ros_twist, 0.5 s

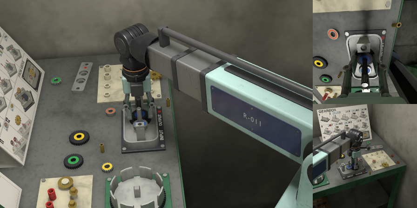R 634 -179 51, 0 0 -100, -79 -61 0, 42. Base. Camera -43 654 934, 47 -63 -62, -83 -56 -5

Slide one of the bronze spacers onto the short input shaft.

twist: {linear: {x: 0.002, y: -0.002, z: 0.033}, angular: {x: 0.00, y: 0.00, z: 0.00}}
gripper: {position: 0.057}
cmd_vel: {linear: {x: 0.000, y: 0.000}, angular: {z: 0.000}}
